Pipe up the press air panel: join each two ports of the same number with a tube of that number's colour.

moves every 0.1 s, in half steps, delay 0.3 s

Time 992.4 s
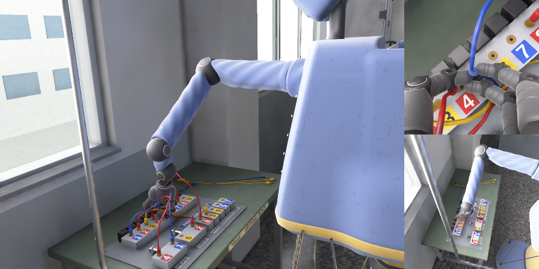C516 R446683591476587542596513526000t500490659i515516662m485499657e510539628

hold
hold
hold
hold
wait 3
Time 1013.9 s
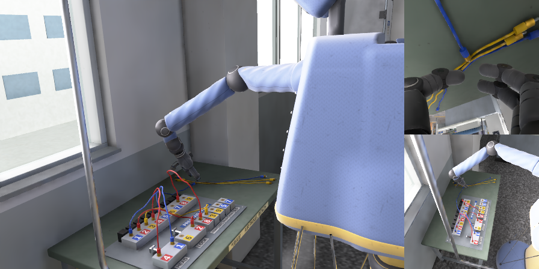C516 R481686694534584543451477584020t500478659i515520660m485520660e543553654

hold
hold
R501494497
R501492497
hold
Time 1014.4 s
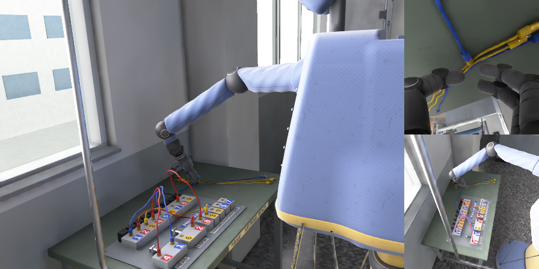C516 R481686694534584543451477584020t500478659i515520660m485520660e543553654

hold
hold
R502512493500504500500
R501526491500508500500
R502530493502506499500
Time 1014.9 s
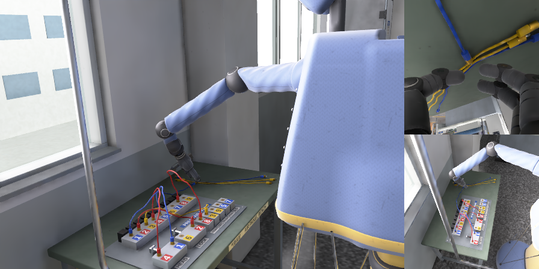C516 R481686694534584543451477584020t500478659i515520660m485520660e543553654

R500524494502504499500
R501518496
R503514497
hold
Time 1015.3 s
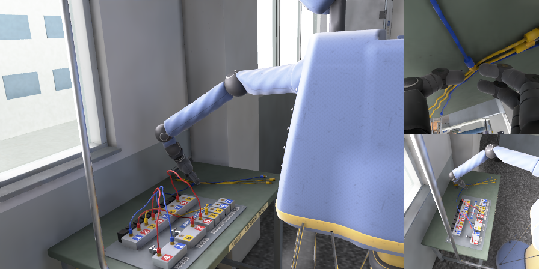C516 R482692693536584541455477586020t500478659i515520660m485520660e540558652

R501500497
hold
hold
hold
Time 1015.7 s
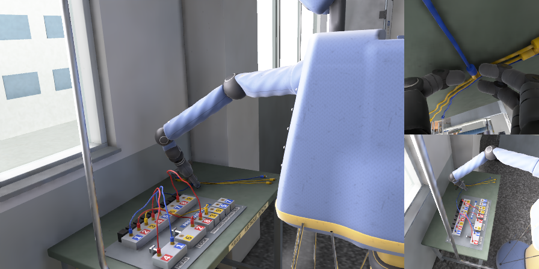C516 R482694692536584541455477587019t500478658i515520660m485520660e540560651

Rt500504501i500495500m500495500
hold
Ri500495500m500495500
Rt500504500i500495500m500495500
Rm500495500
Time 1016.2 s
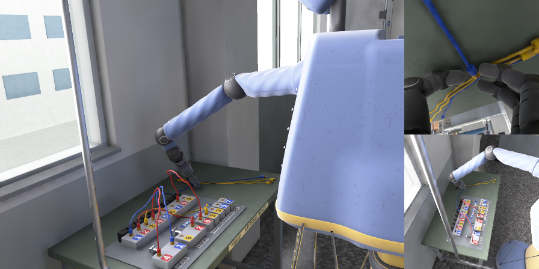C516 R482694692536584541455477587016t500480658i515519660m485518660e540560651

Rt500504500i500496501m500495500
Rt500504500i500496501m500495500
Rt500504500i500496501m500495500
Rt500503497i500497498m500497498
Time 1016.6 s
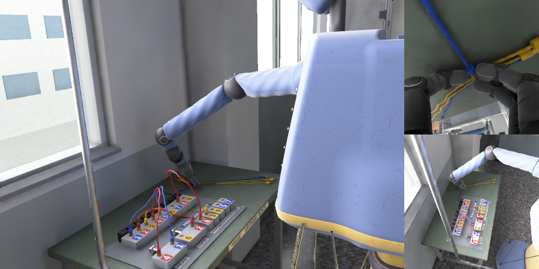C516 R481694693536584541456477586007t500484659i515515659m485512660e540560651

Rt500511492i500490494m500492494
Rt500518486i500483490m500487490
Rt500519485i500480489m500487491
Rt500518488i500479490m500489495
